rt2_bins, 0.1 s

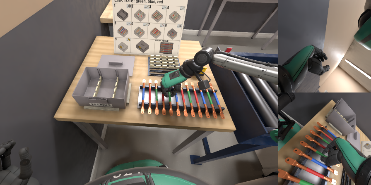R 403 -212 29, -4 -16 -99, 23 96 -17, 0, tips 15 35 124, 16 56 126, 7 43 74, -10 40 65, -21 39 59. L 205 245 193, 65 -45 61, -16 -87 -46, 21, tips 15 -29 124, 21 -64 126, 4 -65 125, -12 -65 122, -28 -67 110. Base. Head -10 49. Camera 114 -13 481, 58 -11 -81, -17 -99 1

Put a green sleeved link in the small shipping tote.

0 128 128 132 128 128 128 255 128 128 128 128 127 128 128 128 128 128 128 127 128 128 128 128 128 128 128 128 128 200 128 128 128 128 128 128 128 128 128 128 128 128 128 128 128 128 128 128 128 128
